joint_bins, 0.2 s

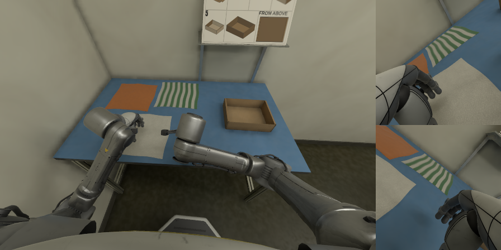R joints 40 13 -63 122 4 -113 76, 503 38 898, 4 0 -100, 100 1 4, 69, tips 12 8 134, 25 94 135, 7 94 135, -11 94 131. L joints 8 25 -14 138 12 -101 30, 503 278 892, 4 0 -100, -100 0 -4, 69, tips 12 -9 134, 25 -94 136, 6 -94 135, -11 -94 131. Torso joints 721. Base. Head 5 50. Camera 131 10 1415, 64 5 -77, 9 -100 0

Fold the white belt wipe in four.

128 128 128 128 128 128 128 171 128 128 128 128 128 128 128 128 128 128 128 128 128 128 128 128 128 128 128 170 128 128 128 128 128 128 128 128 128 128 128 128 128 113 169 128 128 128
